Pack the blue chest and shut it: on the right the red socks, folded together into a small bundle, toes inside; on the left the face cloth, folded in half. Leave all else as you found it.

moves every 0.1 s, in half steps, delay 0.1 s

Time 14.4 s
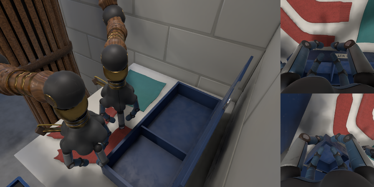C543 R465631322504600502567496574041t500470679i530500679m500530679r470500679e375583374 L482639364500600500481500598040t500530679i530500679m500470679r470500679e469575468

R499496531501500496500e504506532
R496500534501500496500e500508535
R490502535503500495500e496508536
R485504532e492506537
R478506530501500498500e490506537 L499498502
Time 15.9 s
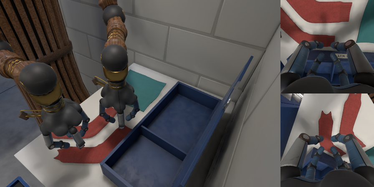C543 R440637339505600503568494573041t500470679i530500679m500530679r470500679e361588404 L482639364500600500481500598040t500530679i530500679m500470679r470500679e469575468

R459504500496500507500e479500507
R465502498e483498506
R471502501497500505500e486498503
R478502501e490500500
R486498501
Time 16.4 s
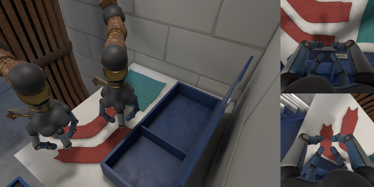C543 R430639339500600500568499574041t500470679i530500679m500530679r470500679e354587407 L482639364500600500481500598040t500530679i530500679m500470679r470500679e469574468

R492498502
hold
hold
hold
R500520502 L499520504
R501542504500502500500 L497542505
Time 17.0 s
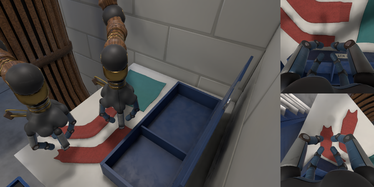C543 R429639338500600500568500574041t500470679i530500679m500530679r470500679e353587407 L482639364500600500481500598040t500530679i530500679m500470679r470500679e469575468

R501560506 L496560507498502499500
R503566505498502500500 L496566507
R501558504 L495560505
R500546502 L499546502
R500538502 L499536502
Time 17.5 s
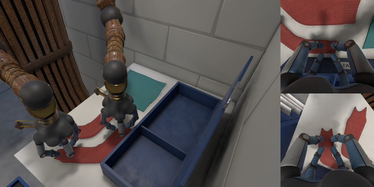C543 R430654339499600500569500573041t500470679i530500679m500530679r470500679e352587408 L481654365500600500482500598040t500530679i530500679m500470679r470500679e466576468

R500532502500500498500 L499532504
R499518504 L499518504
hold
hold
L500506502
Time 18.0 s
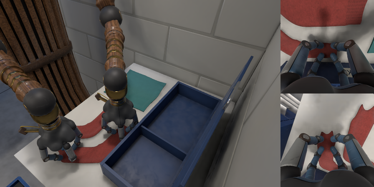C543 R430660339500600500569500573039t500471679i529500678m500529679r471500679e352587408 L481660365500600499482501598039t500529679i529500678m500471679r471500678e466576468

Lr499500501
Li501500501
Rm500502501 Lr498500501
Rt500501501i500500501m500500501r501500501 Lt500499500i500500501m500500501r500500501
Rt500504500i496500500m500496500r504500500 Lt500495500i496500500m500504500r504500500
Rt500504500r505500500
Rt500505500i495500500m500495500r505500500 Lt500495500i496500500m500505500r504500500
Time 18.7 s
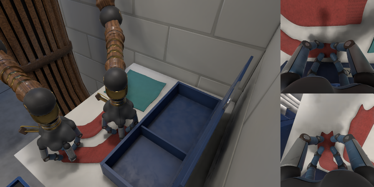C543 R430660339500600500569500573036t500472679i528500679m500528679r472500679e352587408 L481660365500600499482501598036t500528679i528500679m500472679r472500678e466576468

Rt500504501i496500501m500496501r504500501 Lt500496501i496500501m500504501r503500501
Rt500503501i496500501m500496501r504500501 Lt500496501i496500501m500504501r503500501
Rt500504500i496500500m500496500r504500500 Lt500496500i496500500m500504500r504500500
Rt500504500i495500500m500495500r505500500 Lt500495500i495500500m500505500r504500500
Rt500504500i496500500m500495500r505500500 Lt500495500i495500500m500505500r504500500
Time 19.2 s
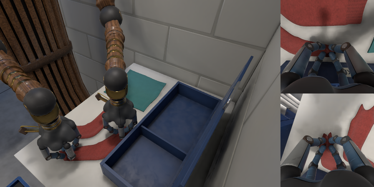C543 R430660339500600500569500573021t500480679i520500679m500521679r480500679e352587408 L482660365500600499482501598021t500520679i521500679m500479679r479500678e466576468

Rt500503501i496500501m500496501 Lt500496500m500504500r504500500
Rt500504500i496500500m500495500r504500500 Lt500495500i496500500m500504500r504500500
Rt500504500i496500500m500495500r504500500 Lt500495500i495500500m500504500r504500500
Rt500505500i495500500m500495500r505500500 Lt500495500m500504500
Rt500499500i495500500m500497500r505500500 Lt500498500i500501500m500505500r504500500
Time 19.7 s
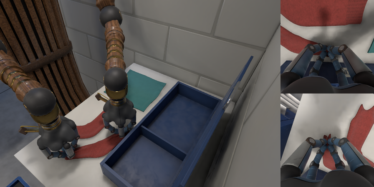C543 R430660339500600500569500573009t500486679i515500679m500514679r486500679e352587408 L481660365500600499482501598007t500512679i516500679m500486679r484500678e466576468

Rt500503498i495500497m500494497r505500497 Lt500500499i500500499m500505500r505500500
Rt500514492i481500488m500480488r519500488 Lm500506500r506501500
Rt500523487i470500479m500469479r530500479 Lt500490495i488500494m499511493r511500494
Rt500526483i465500474m500464473r535501474 Lt500480489i475500485m499523484r522500484
Rt500525484 L495508505t500472482i465500475m498533473r533499474
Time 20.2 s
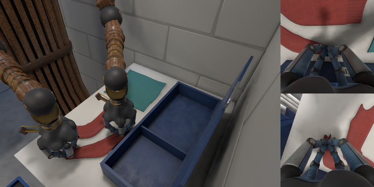C543 R430660339500600500569500573006t500487679i513501679m501513679r488500679e352587408 L482660365500600499481501598005t500513680i516500679m502489680r487501680e466576468

R499490502 L495490503m499533474e508496500
R503470505m499465474 L492468502
R505454505 L494452499
R505448505 L490450500
R503464505 L492466502
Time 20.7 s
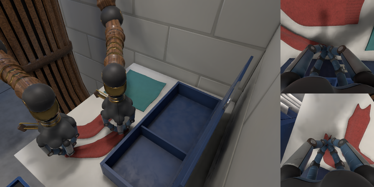C543 R431655339500600500569500573005t500488679i512502679m501512679r489501678e352587408 L481654365500600499482501598001t500510679i513499678m501489678r487499678e466576469

L496486501
hold
hold
hold
R499498502
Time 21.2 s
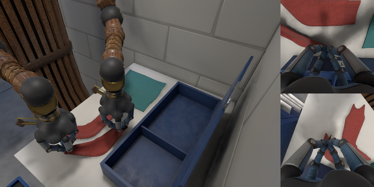C543 R431650340500600500569500573005t500488679i512502679m501512679r489501678e352587408 L480650364500600499481501598001t500510679i513499678m501489678r487499678e467576469

hold
hold
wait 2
R490498517 L490500517
R479498532 L477500534
R465498552500498500500 L464500554500498500500
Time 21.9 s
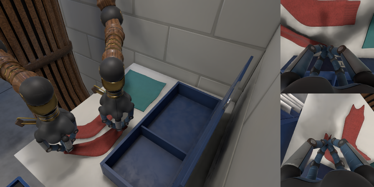C543 R431650341500600500569500573004t500488679i512502679m501512679r489501678e351587409 L479650366500600500482501598001t500510679i513499678m501489678r487499678e466577470

R454498567 L453498569
R448500574500498500500 L447500579502498500500
R448500574500496500500 L445502581502496500500
R454506565m499465474r533499475 L451508571
R465514552500498500500 L463514560
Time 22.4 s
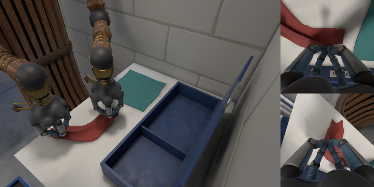C543 R419650358500600500567500574004t500489678i512503678m501512679r489501678e335583420 L466650384500600499480501598001t500510679i513499678m501489678r487499678e445585486

R480526536 L483526541
R492534518 L499536523
R501536506 L511538512
R502532501t500523485i467498476m499466475r533499476 L514532507t500476484i468501477m499532476r531501477
R502516501t500513490i479498484m499478483r521499484 L507520504t500486489i479501485m499520484r520501484
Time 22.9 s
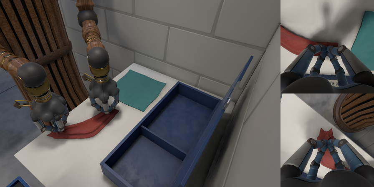C543 R414657366500600500566500575004t500489678i512502678m501512679r489501678e328580424 L463657393500600500479500598001t500510679i513499678m501489678r487499678e431587492

R499504502t500494497i502498495m499503495r498499495 Lt500507498i501501496m499497496r498501496
Rt500485499i520498501m499521501r481499500 Lt500515499i517501501m499480500r482501500
Rt500479502i522498502m499522501r478500502 Lt500522501i520501502m499477502r480500502
Rt500481503i520499503m499519503r479500504 Lt500519502i520500503r481500503
Ri510499501m499510501 Li511500502r490500502
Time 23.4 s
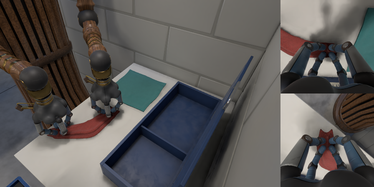C543 R414660366500600500566500575031t500475677i525501678m500525678r476500677e328580424 L464660393500600500479500598029t500524678i525500677m500476677r475500677e431587492

Rt500494501i505499501m500506501 Li506500501m500494501r494500501
R500496502t500498500i501500500m500503500r498500500 L500498502t500500501i503500501m500495501r495500501
R500480500t500504499i494500498m500495498r505500498 L500490502498498500500t500497500i498500500m500501500r501500500
R502462501t500510497i487500495m500487495r512500495 L503480503496498501500t500493498i491500497m500509497r508500497
R523446503t500515494i480500491m500480491r520500491 L505466505494500501500t500490495i484500494m500516494r515500494
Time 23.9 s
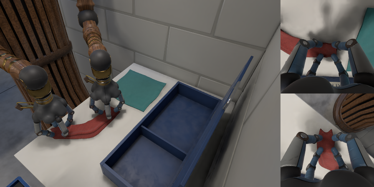C543 R414658366500600500566500575049t500466678i534500678m500534678r467500678e328580424 L464659393500600499478501598048t500534679i535500679m500466678r466500678e431587492

R548440505t500512494i483500492m500483492r517500492 L506454507495500503500t500492496i488500495
R571452506t500493503i509500505m500510505r490500505 L508450506495500503500t500505502i506500503m500493503r494500503
R581470505 L508454506495500503500
R569482506i515500507 L505464505495500503500
R548486505 L503474503496500501500t500502501
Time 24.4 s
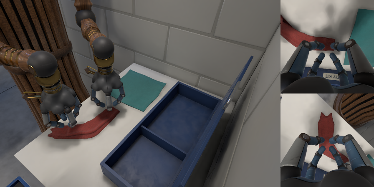C543 R428646366500600500567500575037t500471677i527500677m500527676r473500676e338584418 L466647394497600494478505597039t500531678i529500678m500472677r471500677e427587494

R524492505 L499486504498500500500
L497494503
hold
hold
L500500502
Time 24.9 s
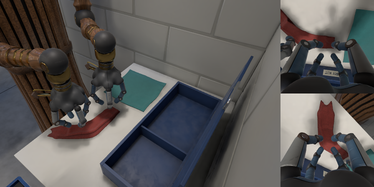C543 R435644367500600500566500575046t500468678i532500679m500533679r468500679e343585414 L466644394496600492478507597045t500533679i533500679m500468679r468500678e426587494

hold
R500500500
hold
hold
hold
R499514502 L499514502
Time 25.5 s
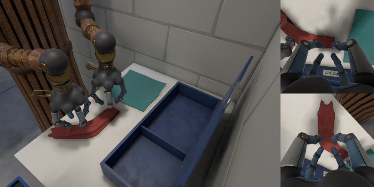C543 R435644366500600500566500575046t500468678i532500679m500533679r468500679e343585414 L466644394496600492478507597045t500533679i533500679m500468679r468500678e426587494

R500532502 L500532502500500502500
R500544502500498500500 L500542502503500503500
R500546502 L503544503503498503500
R500540502 L500542502
R500534502 L499536502
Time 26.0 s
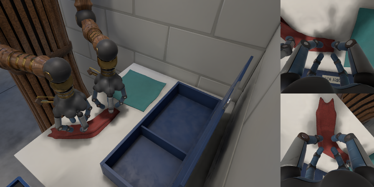C543 R435653367500600500566500575046t500468678i532500679m500533679r468500679e343585414 L466653395494600494478505597045t500533679i533500679m500468679r468500678e428587494

R499530502 L497530503
R499528502 L499526502
R499516502 L500516502
Rt500499501
R498508500t500503501i496500501m500496501r504500501 Lt500496501i495500500m500505500r501500502
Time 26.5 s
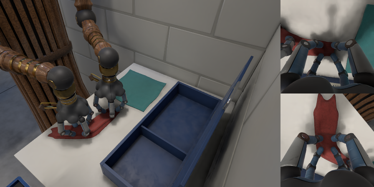C543 R436660367500600500566500575045t500468678i532500678m500532678r468500678e343585414 L467660395495600494477505597044t500532678i533500679m500468679r470500677e428587494

hold
Rt500504500r504500500 Lt500497501i494500500r501501502
Rt500505500i495500500m500495500r505500500 L496508501t500496501i494500500m500505500r502501502
Ri495500500m500495500r505500500 Lt500496501i494500500m500505500
Rt500504500m500495500 Lt500496500i493500499m500505500r502500501
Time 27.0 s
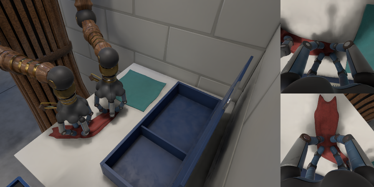C543 R436660367500600500566500575035t500473678i527500679m500528679r473500679e343585414 L467660395495600494477505597033t500525678i527500680m500473679r474500677e428587494

Rt500504500i496500500m500495500r504500500 Lt500496501i493500499m500506500r502500502
Ri496500500m500499500r504500500 Lt500496501i493500499m500506500r502500502
Rt500503501i496500501m500501500r504500501 Lt500496501i493501499m500506500r502500502
Rt500503501i496500501r504500501 Lt500495500i492501499m500506499r503500501
Rt500504500i496500500r505500500 Lt500495500i497501498m500507499r503500501
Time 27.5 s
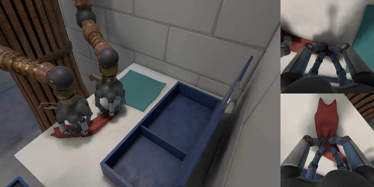C543 R436660367500600500566499575026t500480678i520500678m500525679r479500679e343585414 L467660395494600494477505597018t500517679i522499680m500480680r481500678e428587494

Rt500505500i495500500r506500500 Lt500495500i498501498m499507499r503500501
Rt500504500i495500500r506500500 Lt500499499m499507499r499501500
Rt500504500i495500500r505500500 Lt500495497i491501496m499508495r505501497
Rt500505500i501500500r500499499 Lt500486492i478500489m499521487r518501490
Rt500506500 Lt500477486i467500479m499531478r529501481
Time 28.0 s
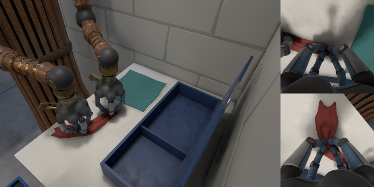C543 R436660366500600500566500575022t500485679i515501680m500526679r485501680e343585414 L466660395494600493477505597010t500514679i519500679m501485680r483499678e427587494

Rt500505497i491499496m500492497r510499496 Lt500476484i467499477m499533476r532502478
Rt500513491i477499487m500478489r524498487 Lt500477485
Rt500521485i466498478m500467480r535498477
Rt500523484i465498475m500468479r536498474 Lr530503479
R497496503500500500500t500522485m500472481 L500496502499500502500
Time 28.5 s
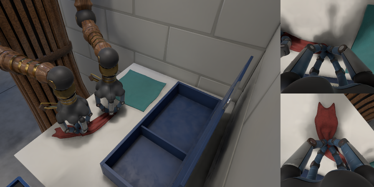C543 R436660366500600500566500575011t500489678i513502678m500520676r487502679e343585414 L466660395494600494477505597004t500511678i515500677m501487678r486497677e427587494

R500478502500500498500r534497475e498500511 L502478501497500505500
R506454501500500492500 L507454502493500506500
R513432503500500484500 L515430501489500507500i469500478
R520428506501500477500 L519426502489500505500
R524436505503500470500 L525434502489500498500
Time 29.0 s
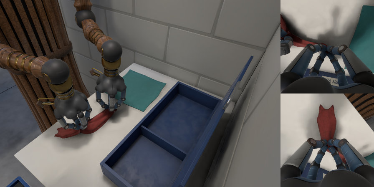C543 R438651366507600500566495575010t500489678i512503678m500518676r488503678e341585416 L468651394490599488477509597004t500511678i515500677m501487678r486497677e426588494

R527444502502500467500 L527444502488498495500
R530448503502500465500 L532448503490498494500
R534452504504500464500 L534452504490500494500
R536458504504500464500 L538456503490500494500
R538464503501500463500 L538464503492498494500
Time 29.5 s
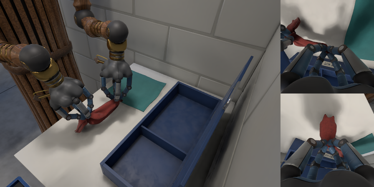C543 R447635367536593503561474575010t500489678i512503678m500518676r488503678e335583422 L476635394493597478477520595004t500511678i515500677m501487678r486497677e425587495

R534472506501500463500 L538470503495498495500
R534478506501500463500 L536474506495500497500
R536480506503500462500 L538478505
R536482504503500462500 L540480505497500497500
R536484504502500465500 L540482505497500497500
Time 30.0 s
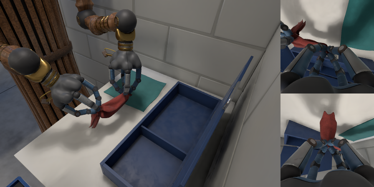C543 R459627368565576505549454574010t500489678i512503678m500518676r488503678e329580427 L487627394497596473477525594004t500511678i515500677m501487678r486497677e430587494

R530488505501500469500 L534484504495500497500
R524490505501500477500 L523488503
R513494503501500485500 L513492503
R504496501500500492500 L505496503
L500498502
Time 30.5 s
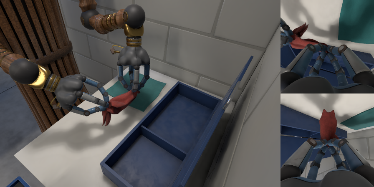C543 R467623369581559506536443573010t500489678i512503678m500518676r488503678e327579428 L495623395499596471478528593004t500511678i515500677m501487678r486497677e435587494

R499500502
hold
hold
hold
hold
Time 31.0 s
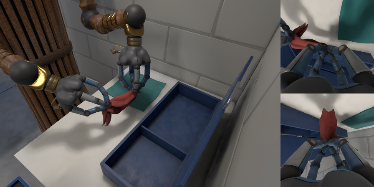C543 R467623369582557506536442573010t500489678i512503678m500518676r488503678e326579428 L495623395499596471478528593004t500511678i515500677m501487678r486497677e435587494

L498500500
hold
hold
hold
hold
hold
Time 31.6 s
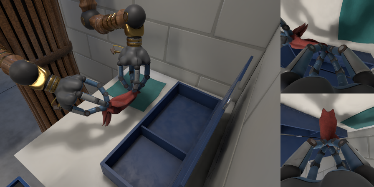C543 R467623369582557506536442573010t500489678i512503678m500518676r489503678e326579428 L495623395499596471478528593004t500511678i515500677m501487678r486497677e435587494

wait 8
R486514501e498496511 L486514501503500503500
R469530499 L471530499503500505500
R450534498 L452534497503500505500
R436530499 L436530497505502505500
R427526497500500502500 L427524497505502505500
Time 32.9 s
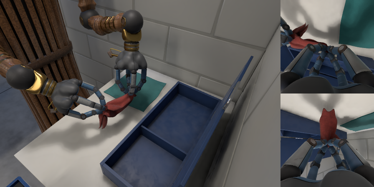C543 R461628368582557506536442573010t500489678i512503678m500518676r489503678e323577430 L490629394496596473477525594004t500511678i515500677m501487678r486497677e432587494

R427524495499500504500 L427522495503500505500e457500502
R429522496498500509500 L429524496503500505500
R432522498499500515500 L434522497503500505500
R442518498499500515500 L440520498
R454514499498500511500 L452516499501502504500
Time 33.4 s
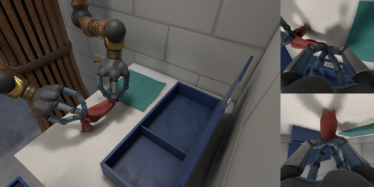C543 R441635367578563505539445574010t500489678i512503678m500518676r489503678e314571435 L470635393491597477476520595004t500511678i515500677m501487678r486497677e421587495

R473508500499500506500 L471508501
hold
hold
hold
hold
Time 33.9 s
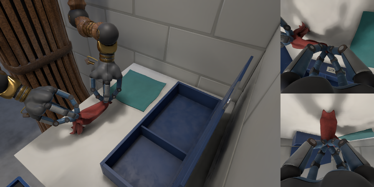C543 R435638366574567505542447574010t500489678i512503678m500518676r489503678e312570436 L463638393489597478477519595004t500511678i515500677m501487678r486497677e417587496

R502482501499500496500 L502482501499498496500
R509464502500500490500e500496508 L507464502496498493500
R524456505502500483500 L524454505493498489500
R543454506501500479500 L543454506491498490500
R561466506501500479500 L559466506
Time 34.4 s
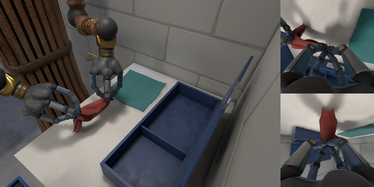C543 R438631367579561506538444573010t500489678i512503678m500518676r489503678e312569437 L466631393494597475477523595004t500511678i515500677m501487678r486497677e416587496

R572484507502500483500 L574482507498500499500
R578492506500500484500 L580492508
R574496507501500485500 L576494507500500498500
R559496506501500487500 L559494506
R541494507500500490500 L541494507498500499500
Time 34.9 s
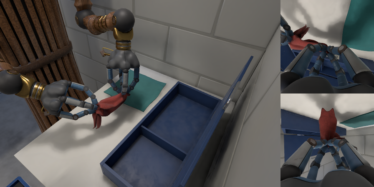C543 R457626368588548506529438573010t500489678i512503678m500518676r489503678e319575432 L486626394497596473477526594004t500511678i515500677m501487678r486497677e429587494

R518496506 L520494506
hold
hold
hold
L500500500
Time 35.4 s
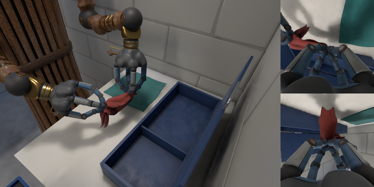C543 R463626369590544506526437573010t500489678i512503678m500518676r489503678e321576430 L491626395497596472477527594004t500511678i515500677m501487678r486497677e432587494

hold
hold
hold
hold
hold
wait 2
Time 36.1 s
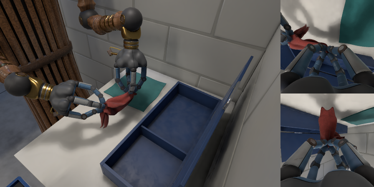C543 R463626368590544506526437573010t500489678i512503678m500518676r489503678e321576430 L491626395497596472477527594004t500511678i515500677m501487678r486497677e432587494

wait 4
R544522504501500504500 L542522504503500503500
R567544506500500508500 L567544506508502508500
R485552499499500513500e507502504 L489554498509502512500
R375550493498500517500 L378552490507502511500
R317532492499500521500 L317534490503502505500
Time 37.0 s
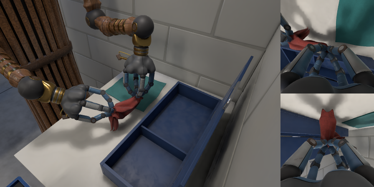C543 R468634368587549506530438573010t500489678i512503678m500518676r489503678e326578428 L496634395491597477477521595004t500511678i515500677m501487678r486497677e440587493

R323514493497500523500 L319514492502500501500
R394508495498500517500 L389506494
R470504497 L470504497
R508502498
hold
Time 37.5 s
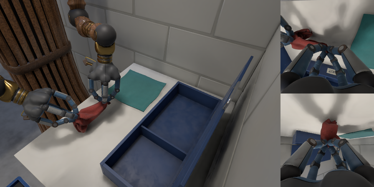C543 R433639367579561505538444574010t500489678i512503678m500518676r489503678e310569436 L461639393490597479477518596004t500511678i515500677m501487678r486497677e419587496

hold
hold
R493498504 L493498504
R493498504 L495498503
L498498500
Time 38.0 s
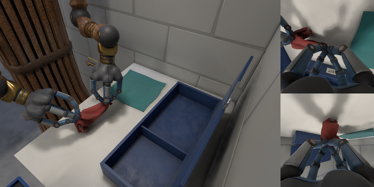C543 R435639367578562505539445574010t500489678i512503678m500518676r489503678e311569436 L463639393488597479477518596004t500511678i515500677m501487678r486497677e419587496

hold
hold
hold
hold
hold
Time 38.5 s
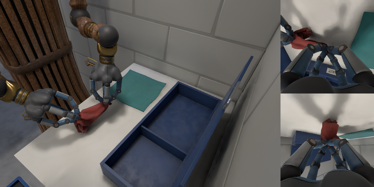C543 R434639367578562505539445574010t500489678i512503678m500518676r489503678e310569436 L463639392488597479477518596004t500511678i515500677m501487678r486497677e419587496

R497500505499500506500 L497502505500500502500e493500496
R495504505499500515500 L496506507502500501500
R493510506499500523500 L494512510504500501500
R494514508499500529500 L492516510504500501500
R494514510498500533500e527512500 L492518510504500501500
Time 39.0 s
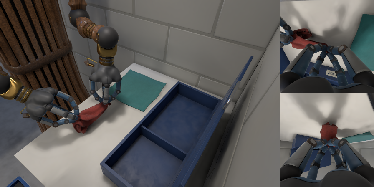C543 R433642367570571505546450574010t500489678i512503678m500518676r489503678e312570436 L462641394487597481477515596004t500511678i515500677m501487678r486497677e418587496

R492514508496500536500e530516495 L492516510504500501500
R492514508496500536500e530520487 L492518510504500501500
R492518508498498535500e532522480 L490520511506500499500
R493522506498500535500 L490522509506500499500
R493526504497500538500 L491526506505500497500
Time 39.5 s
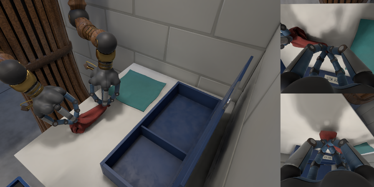C543 R430647369544590503559469575009t500489678i512503678m500518676r489503678e319574434 L459647396487598486477511597004t500511678i515500677m501487678r486497677e417587496

R495526503497500538500 L493528504505502497500
R497526503499500537500 L495528503505502497500
R500528502498498535500 L499526504503500495500
R502528501498498533500 L501526504503498495500
R501522504498500527500 L501522504503500495500
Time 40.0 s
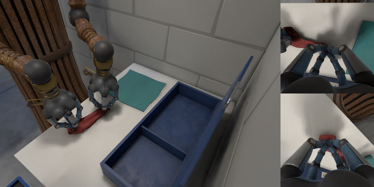C543 R428655369512599501565491576009t500489678i512503678m500518676r489503678e330581425 L459655397490599491477507597004t500511678i515500677m501487678r486497677e418587496

R501516504498500519500t500521486i468497477m500474483r532497477 L501516504503500497500t500478485m499531477
R500508502498500511500t500510491i480497485m500484489r520497485 L500506502501500498500t500488490i480500486m499520485r519503487
Rt500490498i505497496m500503498r495497496 Lt500507497i501500496m499498496r498503497
Rt500477502i522497501m500517503r477497501 Lt500517500i516499501m499482501r484502502
Rt500478502i526498502m500520504r473498502 Lt500521502i519499502m499478502r481502503
